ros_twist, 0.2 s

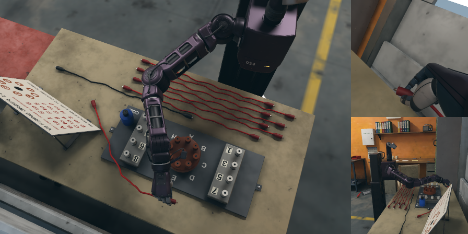R 686 -224 97, 36 26 -90, 91 10 39, 4, tips 12 27 104, 13 50 105, 6 38 52, -8 35 48, -18 35 43. Base. Camera 854 -160 1178, -40 -10 -91, -22 98 -1

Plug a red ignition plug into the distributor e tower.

twist: {linear: {x: -0.058, y: -0.008, z: 0.039}, angular: {x: -0.61, y: -0.42, z: 0.69}}
gripper: {position: 0.000}
thumb: {thumb_x: 0.000, thumb_y: 0.000, thumb_z: 0.000}
index: {index_x: 0.000, index_y: 0.000, index_z: 0.000}
middle: {middle_x: 0.000, middle_y: 0.000, middle_z: 0.000}
ring: {ring_x: -0.005, ring_y: 0.005, ring_z: -0.005}
little: {little_x: 0.000, little_y: 0.000, little_z: 0.000}
cmd_vel: {linear: {x: 0.000, y: 0.000}, angular: {z: 0.00}}
